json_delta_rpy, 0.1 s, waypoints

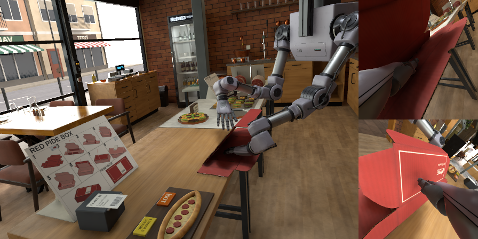R 483 -172 883, -5 -13 -99, 34 93 -14, 31, tips 55 104 74, 31 145 95, 5 153 101, -20 145 97, -44 122 85. L 548 95 762, 6 -26 -97, -15 95 -26, 30, tips 56 -104 74, 30 -144 97, 5 -154 101, -20 -145 98, -44 -122 86. Base. Camera 1126 1108 1339, -26 -93 -27, -95 30 -11

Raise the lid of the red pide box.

{"right": {"position": {"x": -9.4, "y": 7.1, "z": -17.8}, "rotation": {"roll": -7.3, "pitch": 2.9, "yaw": 0.4}, "grip": 0.31, "thumb": {"thumb_x": 0.2, "thumb_y": -0.1, "thumb_z": -0.3}, "index": {"index_x": 0.1, "index_y": -1.6, "index_z": 0.4}, "middle": {"middle_x": 0.0, "middle_y": 0.4, "middle_z": -0.3}, "ring": {"ring_x": 0.1, "ring_y": -0.4, "ring_z": 0.6}, "little": {"little_x": -0.1, "little_y": 0.0, "little_z": 0.0}}, "left": {"position": {"x": -4.0, "y": 2.7, "z": -12.0}, "rotation": {"roll": 4.2, "pitch": 1.7, "yaw": 0.5}, "grip": 0.15, "index": {"index_x": -1.0, "index_y": 3.1, "index_z": 4.0}, "middle": {"middle_x": 0.0, "middle_y": 22.8, "middle_z": 19.0}, "ring": {"ring_x": 0.0, "ring_y": 1.9, "ring_z": 2.1}, "little": {"little_x": 0.0, "little_y": -0.8, "little_z": -0.9}}, "base": {"forward": -0.2, "left": -0.4, "turn_left": 0.1}}
